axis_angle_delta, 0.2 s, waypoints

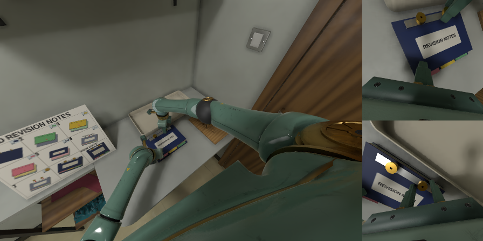R 561 -188 43, -1 0 -100, 82 -57 -1, 37. L 435 -79 37, 35 -37 -86, -46 -87 18, 0. Base. Head -31 50. Camera 110 -39 680, 55 -33 -77, -51 -86 0

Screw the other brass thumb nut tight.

right position: 0.0 0.0 -0.1; rotation: 0.01 0.00 1.00 55.0
left position: 0.0 0.1 -0.4; rotation: 0.67 -0.12 -0.74 1.0
head: -0.2 -0.1
